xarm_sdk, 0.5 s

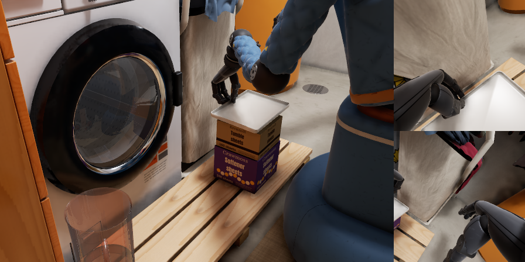R 494 -302 515, 0 0 -100, 100 0 0, 96, tips 17 -13 122, 29 106 123, 6 107 125, -18 107 121. L 552 -5 338, -34 0 -94, -94 0 34, 0, tips 18 -41 121, 24 -57 123, 6 -58 123, -13 -57 121. Camera -51 1021 891, 51 -70 -50, -81 -59 1
right.set_servo_cartesian([494.0, -302.3, 515.3, -180.0, 0.0, 90.0])
right.set_gripper_position(850)
right.move_thumb(16.8, -12.7, 121.9)
right.move_index(29.1, 106.0, 123.5)
right.move_middle(5.6, 107.0, 124.6)
right.move_ring(-18.0, 106.8, 121.1)
left.set_servo_cartesian([551.8, -4.5, 337.7, 160.3, -0.2, -90.1])
left.set_gripper_position(0)
left.move_thumb(17.7, -41.3, 120.9)
left.move_index(24.4, -56.9, 123.0)
left.move_middle(5.6, -57.7, 122.6)
left.move_ring(-13.5, -56.8, 120.7)

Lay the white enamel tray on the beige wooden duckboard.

right.set_servo_cartesian([494.0, -302.2, 515.2, -180.0, 0.0, 90.0])
right.move_index(29.1, 105.9, 123.5)
left.set_servo_cartesian([538.2, 63.1, 340.8, 160.2, -0.4, -91.1])
left.move_thumb(21.3, -63.3, 109.9)
left.move_index(23.4, -41.0, 117.0)
left.move_middle(5.6, -53.2, 120.7)
left.move_ring(-13.5, -54.5, 119.9)
